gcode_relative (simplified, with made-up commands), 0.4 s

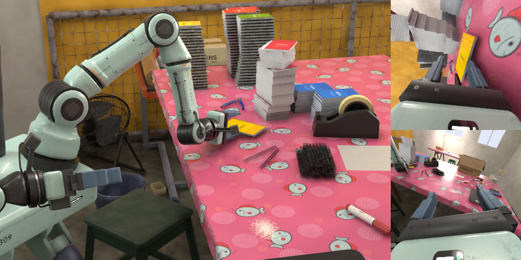R 303 -59 211, 47 88 -7, 81 -40 42, 94. L 150 660 48, 3 98 -19, -1 -19 -98, 56. Camera 1024 -761 712, -54 75 -38, 82 58 -2

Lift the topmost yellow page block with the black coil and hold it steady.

T2 G91 G1 X0.1 Y11.1 Z-3.2
